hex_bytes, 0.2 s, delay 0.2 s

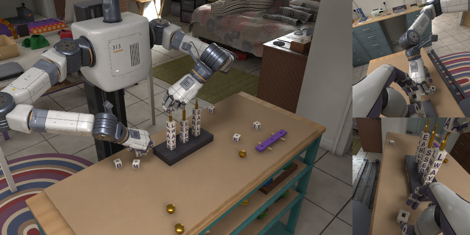R -149 708 917, -10 91 39, 97 0 25, 36, tips 15 22 124, 24 73 125, 6 72 126, -10 40 66, -21 39 59. L -25 540 925, -31 91 29, 69 0 73, 19, tips 15 -28 124, 25 -60 126, 6 -63 125, -10 -43 56, -22 -42 51. Base. Camera 1564, -1 53 85, 100 1 0

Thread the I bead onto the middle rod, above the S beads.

801806855800800800BF28018128008007EB8008007E58018008008008008008007B680189D800800800F62800800800800800800800800800800800800800800800800800800
